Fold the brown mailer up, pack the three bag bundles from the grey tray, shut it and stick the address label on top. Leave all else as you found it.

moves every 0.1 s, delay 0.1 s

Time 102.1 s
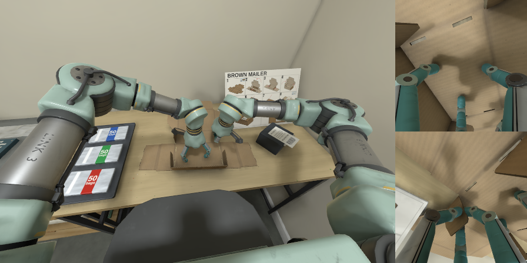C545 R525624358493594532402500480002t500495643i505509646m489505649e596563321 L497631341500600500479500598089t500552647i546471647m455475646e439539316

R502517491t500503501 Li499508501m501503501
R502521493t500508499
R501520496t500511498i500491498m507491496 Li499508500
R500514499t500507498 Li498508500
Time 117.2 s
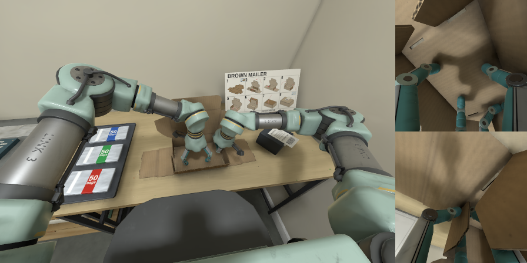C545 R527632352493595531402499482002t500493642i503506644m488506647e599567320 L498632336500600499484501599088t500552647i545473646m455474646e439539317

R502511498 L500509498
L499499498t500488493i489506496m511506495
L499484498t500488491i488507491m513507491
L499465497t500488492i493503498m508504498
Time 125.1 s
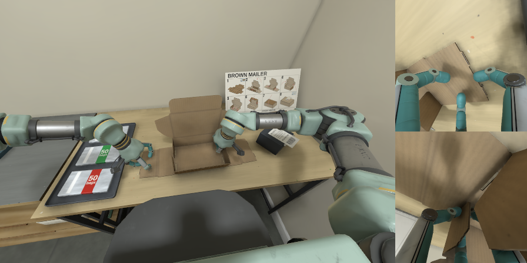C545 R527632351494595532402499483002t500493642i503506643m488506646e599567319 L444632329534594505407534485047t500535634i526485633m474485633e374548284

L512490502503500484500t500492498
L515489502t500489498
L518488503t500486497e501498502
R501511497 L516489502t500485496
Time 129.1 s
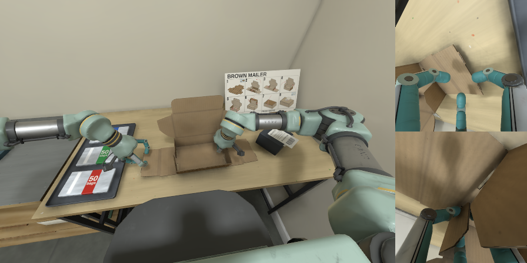C545 R528633352494595532401500483002t500490643i500504643m487503646e599567319 L442626328538592507409539486044t500530633i526485633m474485633e371547280

L499500499
hold
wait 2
L501505501499500504500
L502510503498501509500e516492519
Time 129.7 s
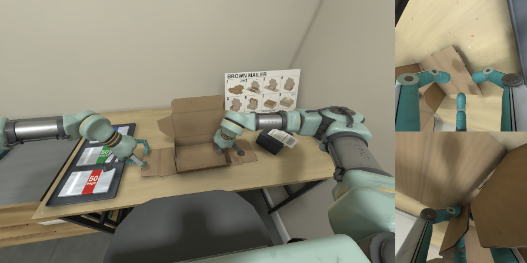C545 R528633352494595532401500483002t500490643i500504643m487503646e599567319 L441627328538592506409538485044t500530633i526485633m474485633e371547280

L503515504498501512500
L503515505498501513500
L504515504499501511500
L505515502499501508500
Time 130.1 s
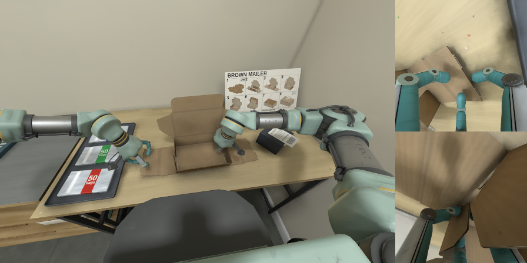C545 R528632352494595532401500483002t500490643i500504643m487503646e599567319 L442631330524597504404524486044t500530633i526485633m474485633e378543288

L507511501500500503500
L508504500500500497500
L509498501501500490500
L507496500502500485500
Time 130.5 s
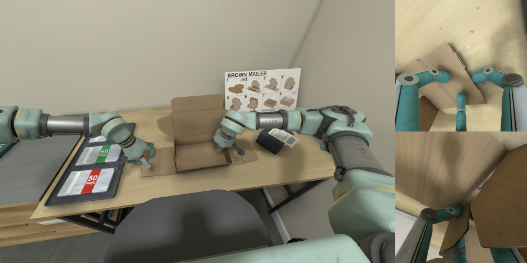C545 R528632352494595532401500483002t500490643i500504643m487503646e599567319 L445633330527596504405527486045t500532633i526485633m474485633e380545290

L505492500503500481500
L504490500503500480500
L504488500503500481500
L504485501503500485500t500498500
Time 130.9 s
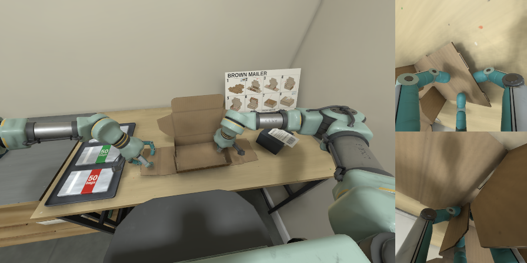C545 R528632352494595532401500483002t500490643i500504643m487503646e599567319 L447630330545589506412545487044t500531633i526485633m474485633e373551282

L505484501502500491500t500499500
L507485501
L509488501500500500500
L510490501500500503500t500500499
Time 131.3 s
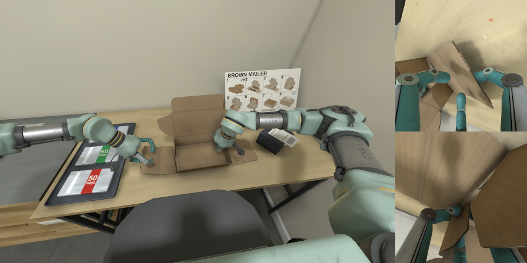C545 R528632352494595532401500483002t500490643i500504643m487503646e599567319 L449625331552585508416552488044t500530633i526485633m474485633e371551280

hold
L504497500t500500499
L501499500
hold
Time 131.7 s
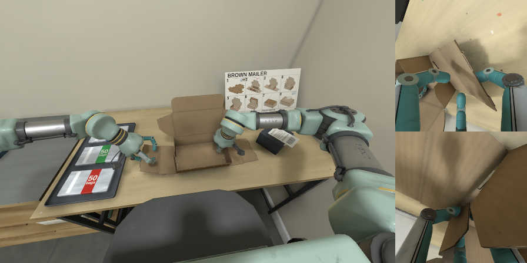C545 R528632352494595532401500483002t500490643i500504643m487503646e599567319 L451624331549587508414550488044t500531632i526485633m474485633e372550282

hold
L507494501499500504500
L513489501498500507500
L521478503498500509500e523472523
L524471503499500508500
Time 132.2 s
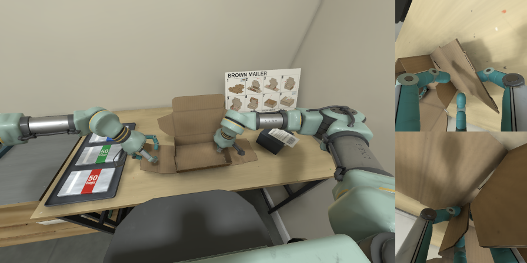C545 R528632352494595532401500483002t500490643i500504643m487503646e599567319 L454621332544590506411544487045t500531632i526485633m474485633e376545286

L529467504499500507500t500499500
L532470504499500507500
L536475505499500505500
L538479505
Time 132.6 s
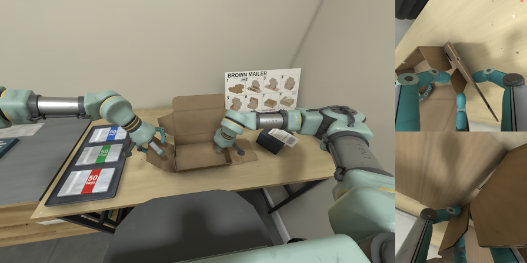C545 R528632352494595532401500483002t500490643i500504643m487503646e599567319 L464611333536593505408537487045t500531633i526485633m474485633e386535294

L541484506500500501500
L542488506t500498500
L543495506
L543500506
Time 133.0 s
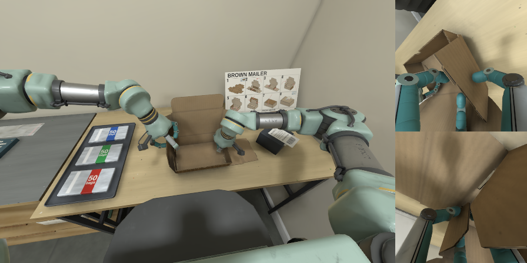C545 R527632351494595532401500483002t500490643i500504643m487503646e599567319 L481606336535593505408536487044t500530633i526485633m474485633e398532301

L541508505
L536511505e532505518
L517502502501500496500
L495490499501500493500i500501499
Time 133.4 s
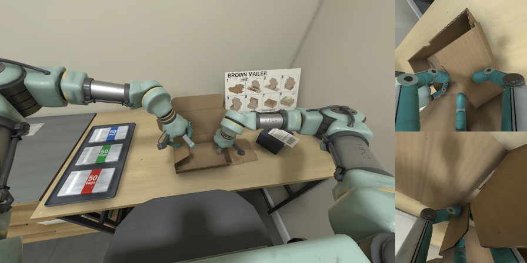C545 R527632351494595532401500483002t500491643i500504643m487503646e599567319 L491609337536593505408536487045t500530632i526484633m474485633e408532308

L468478495502500487500
L451474493503500484500
L440479491503500482500
L436486490502500483500
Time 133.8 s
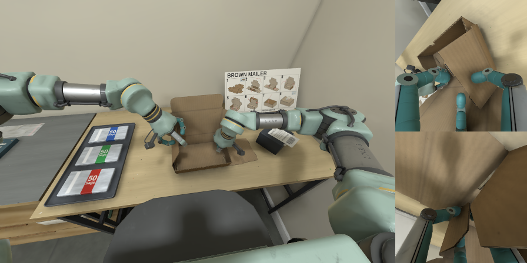C545 R527632351494595532401500483002t500491643i500504643m487503646e599567319 L478601335551586508415551488044t500529632i526485633m474485633e388536296

L435495490501500487500t500501500
L435500490501500492500
L436503490
L440505490
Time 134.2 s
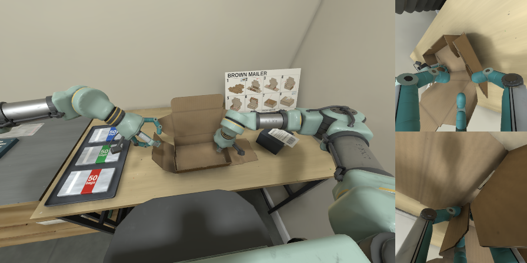C545 R528632352494595532401500483002t500491643i500504643m487503646e599567319 L455600332561579510422562489044t500530632i526485632m474485633e370545277

L458504493
L479502497
hold
hold
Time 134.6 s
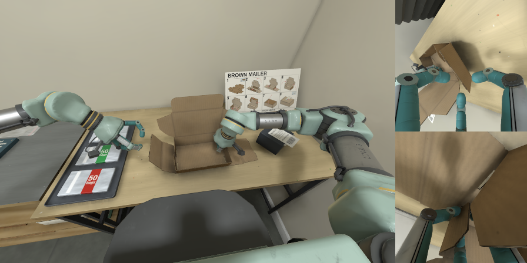C545 R528632352494595532401500483002t500491643i500504643m487503646e599567319 L445601330561579510422562489044t500530632i526485632m474485633e365547270

hold
hold
L492507498t500503501i503498502m497498502
L485517497t500506507i510494512m490494512
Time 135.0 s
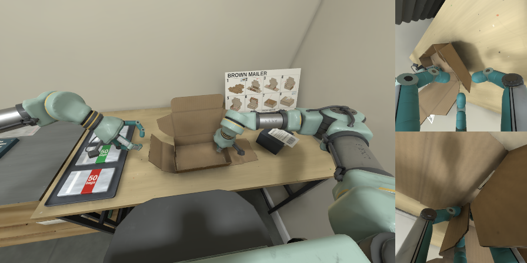C545 R528632352494595532401500483002t500491643i500504643m487503646e599567319 L444601330561579509422561489045t500530633i527484633m473485633e365547270

L484533495500500498500t500513513i508496511m493496510e494515491
L493541494501501496500i507496509m493496509
L515537492503503494500i504498504m497498504
L534524491506505493500t500504503
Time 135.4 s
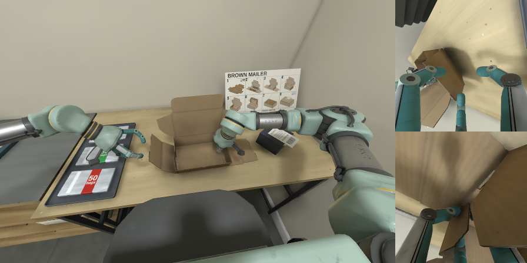C545 R528632352494595532401500483002t500490643i500504643m487503646e599567319 L441614328564576509424564490068t500543646i537479645m464479645e363553268

L546510490511506495500t500501500
L546502488515506497500
L541499486519506500500
L536498485520505502500
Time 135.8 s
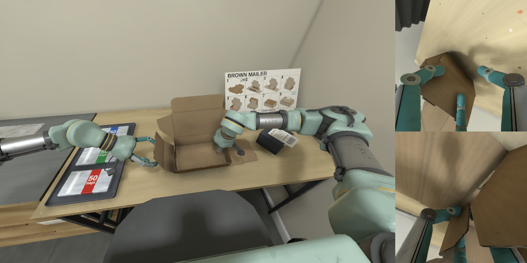C545 R528632352494595532401500483002t500491643i500504643m487503646e599567319 L457617325568572516427568506071t500544646i538478646m463479646e365556271

L531498485520505504500
L528499485520505505500m500499500
L526500485519504506500
L526501486519504507500e508524512
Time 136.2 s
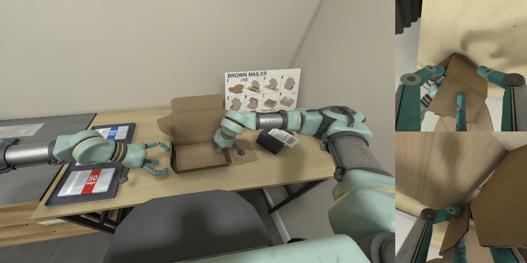C545 R528632352494595532401500483002t500491643i500504643m487503646e599567319 L467617320565570529424560527071t500544646i538478646m462479646e367557274

L527502490517503508500m500499500e515529519
L528502495515502509500e521529526
L523501506511501509500m500498500e521522527
L516500515506501508500e519515523
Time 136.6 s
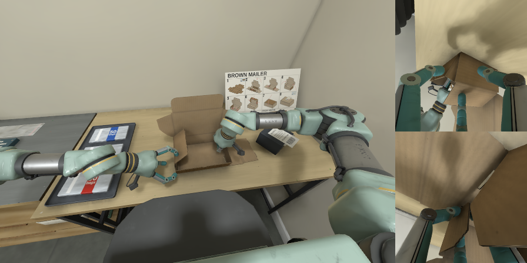C545 R528632352494595532401500483002t500491643i500504643m487503646e599567319 L476617318560569540420546539071t500544646i538478646m462480646e373566282

L510501523503501507500m500497501e517510519
L507501524501501507500m499498501e517506518
L507501518499500509500i499500500
L507499511495499513500i498501500
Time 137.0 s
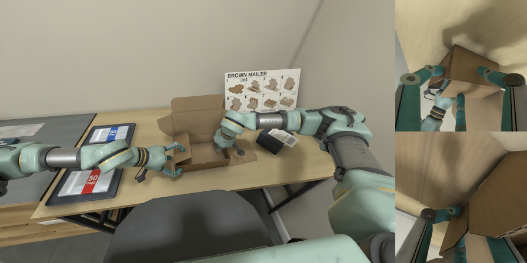C545 R528632352494595532401500483002t500491643i500504643m487503646e599567319 L479617325554573541417539541073t500544646i539477646m462477646e378569288

L508498505493499515500
L508498504492498516500
L506499503491497516500i496501500m501501500
L504500503489496516500
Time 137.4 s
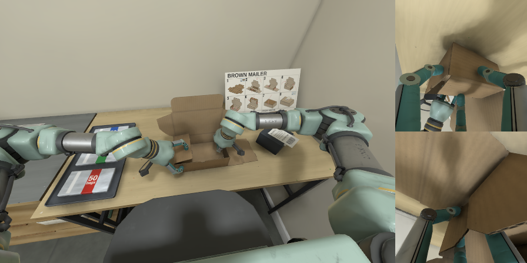C545 R527632352494595532401500483002t500491642i500504643m487503646e599567319 L481617326540585535411527536073t500544646i540478646m462477646e388561298

L502500503488496516500i495501500
L501501503488496515500e532474521
L500500502491497511500
Lm500501500
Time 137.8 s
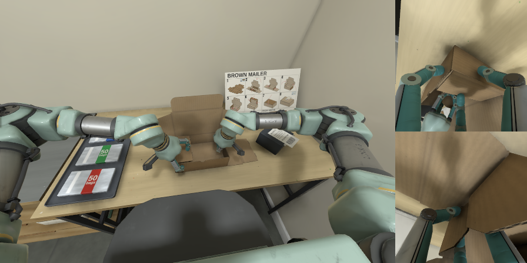C545 R527632352494595532401500483002t500491642i500504643m487503646e599567319 L481618326523594525406515529071t500544646i538478646m463477646e398552306

Li497500500m500502500
L499500500
hold
Lt500496496i499500500m504504495
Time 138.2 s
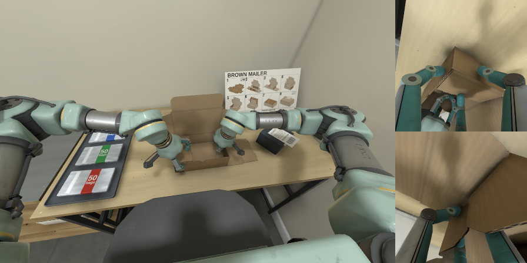C545 R527632352494595532401500483002t500491642i500504643m487503646e599567319 L481617326521595523405514529071t500544646i537478646m462477646e399551306

L499500498t500495494i500501500m505504494
L498500496500501501500t500495494i501500500m505503494
L498501496500501502500t500495498i495503499m505502500
L499502497499501504500t500490500i483510495m514508498
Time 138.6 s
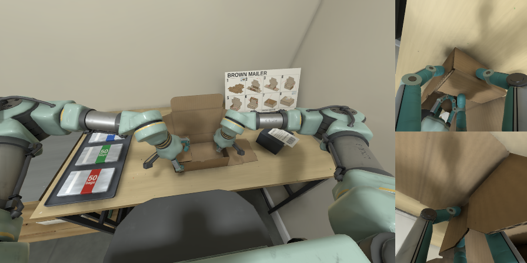C545 R527632351494595532401499483002t500491642i500504643m487503646e599567319 L480618326520595523405513529062t500537640i536479646m466481641e399551306

L501505499496499507500t500482495i472516488m523513491
L501508500493498510500t500483494m523513489
L502509502491498511500i483510491m513507493
L503511503489498511500t500489493i487509487m500501495
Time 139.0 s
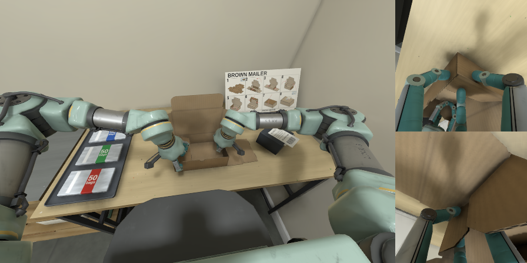C545 R528632352494595532401500483002t500491642i500504643m487503646e599567319 L480620325511598517404506527035t500530639i525484641m486492633e406549309

L501514504487499510500t500493491i495508491m491496500
L498517504485499508500t500496492i499507494m488494502
L495516503489500505500t500498495i503505499m488493506
L493514501t500500499i503501501m491496505
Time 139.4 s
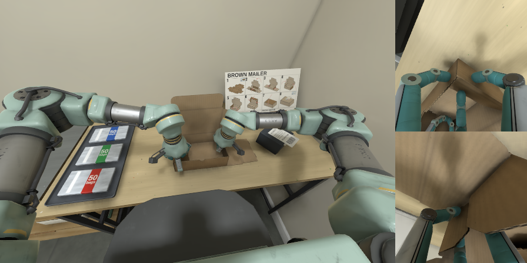C545 R527632352494595532401499483002t500491642i500505643m487503646e599567319 L479624325500600501403500526042t500528632i528487636m476485633e412549312

L494509500t500502501i502497501m495499502
Lt500503502i500496500m499500500
Lt500505502i501496498m497499501
Lt500506505i503496501m493497505
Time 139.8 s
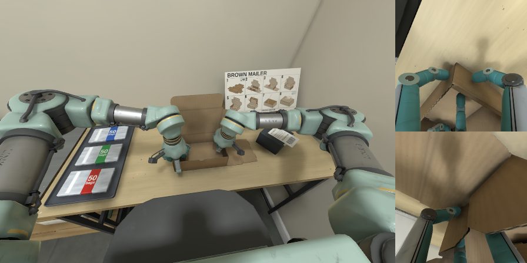C545 R527632351494595532401499483002t500491642i500505643m487503646e599567319 L478626325500600501403500526048t500531634i529484636m473483634e411550312

Li503497502m492497506
Lt500503503i502499503m493498506
Li501500501
R499499500500500500500
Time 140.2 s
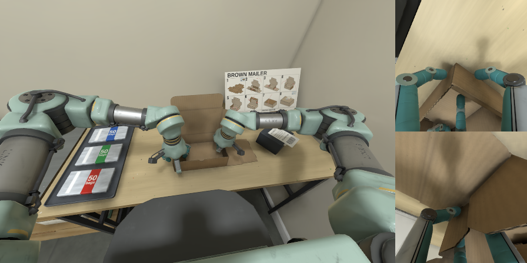C545 R527632351494595532401499483002t500491642i500505643m487503646e599567319 L478626325500600501403500526060t500536638i532481638m465479640e411550312

Lm500502500
Lm501503499
Lm502503499
Lm503503499
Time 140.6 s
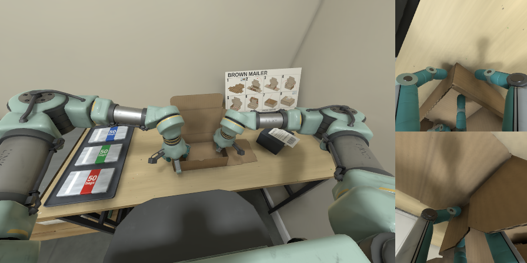C545 R527632351494595532402499483002t500491643i500505643m487504647e599566318 L478626324500600500403500526060t500536638i532481638m464480640e411550311

R501501498 Lm504504498
R502505497499501499500 L499499498m505504498
R502509497 L498499498m505504498
R502509496498501499500t500512492 Lm505504498
hold
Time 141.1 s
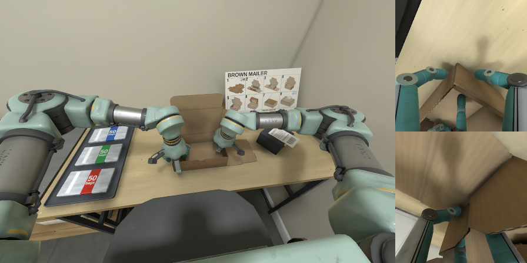C545 R527632351494594532401500483002t500492642i500505643m487504647e599567319 L478626324500600501403500526058t500536638i532481638m467481639e411550311

L499500499m505503498
hold
Lm504503499
hold
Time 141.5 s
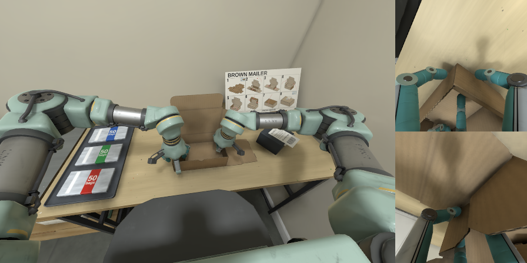C545 R527632351494594532401499483002t500492642i499505643m487504646e599567319 L478626324500600500403500526057t500536638i532481638m468482638e411550311

Lt500498506m506503503
Lt500496507m506503503
Lt500496507m506503503
Lt500496506m506504503
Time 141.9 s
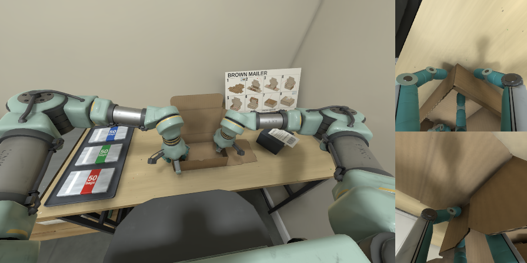C545 R527632351494594532402499483002t500492642i499505643m487504646e599567319 L478626324500600501403500526052t500533645i532481638m472483642e411550311

Lt500493504m506504502
Lt500490502m506505502
Lt500488501m505505502
Lt500487499m506506502
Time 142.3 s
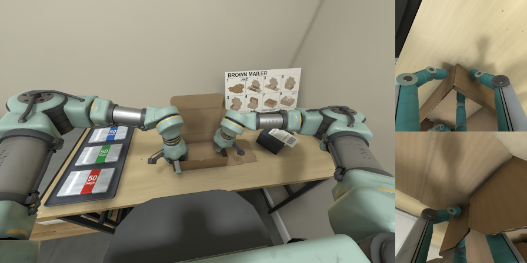C545 R527632351494594532402499483002t500492642i499505643m487504646e599567319 L478626324500600501403500526044t500524649i532481638m475486645e411550311

Lt500486498m507506500
Lt500483496
Lt500481494
Lt500479491
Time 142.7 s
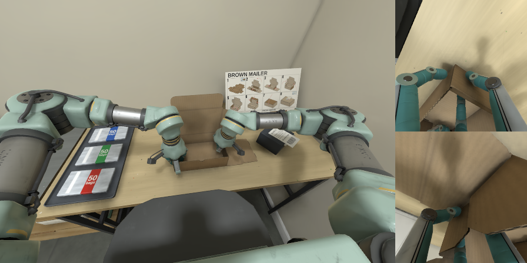C545 R528632351494595532401500483002t500491642i499505643m487504646e599567319 L477626324499600500403499525037t500517650i532481638m478486647e411550311

L503499500500500499500m504506498
Lt500483492m504508498
hold
L503498501501500496500
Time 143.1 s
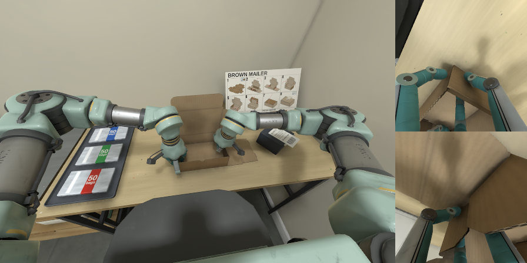C545 R528632351494595532401500483002t500491642i500505643m487504646e599567319 L477626324500600500403500525036t500515649i532481638m478485647e411551311

L503498501501500493500
L502497501501500491500
L502497501502501491500
L502497501502501491500
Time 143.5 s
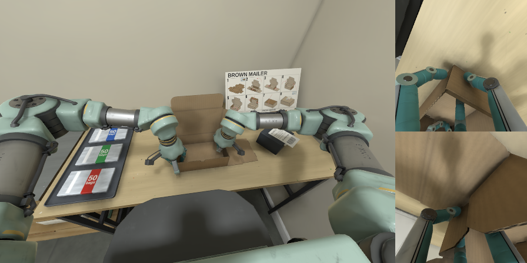C545 R528632351494595532401500483002t500491642i500505643m487504646e599567319 L477626324509600501404508525035t500513648i532481638m478484647e406553309

L502497501502501492500
L503497501501500494500
hold
hold
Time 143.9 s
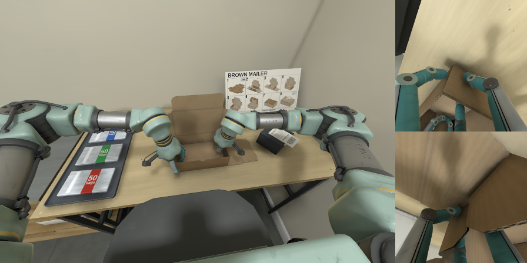C545 R528632351494595532401500483002t500491642i500505643m487504646e599567319 L477626324514599501404514525035t500513648i532481638m478484647e401555307

L503498502501500496500
L503499502502501493500
L502500502502501491500
L501500501502501490500
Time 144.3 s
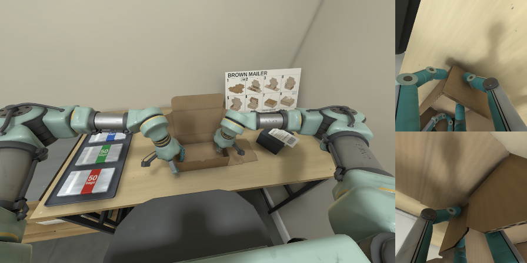C545 R528632351494595532401500483002t500491642i500505643m487504646e599567319 L476626324520598502405519525035t500512648i532481638m478484647e398557305

L501499501502500490500
L501499501502500491500
L501498501502500493500
hold
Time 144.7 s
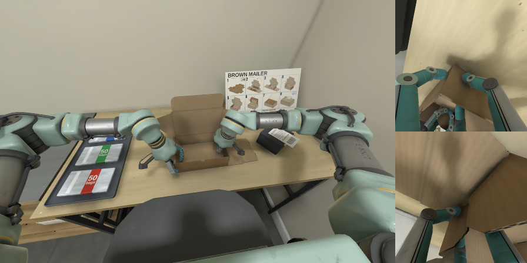C545 R528632351494595532401500483002t500491642i500505643m487504646e599567319 L476626324529596503407527526035t500511647i532481638m477483648e393561301

hold
hold
Lt500482489m505507501
Lt500481489
hold
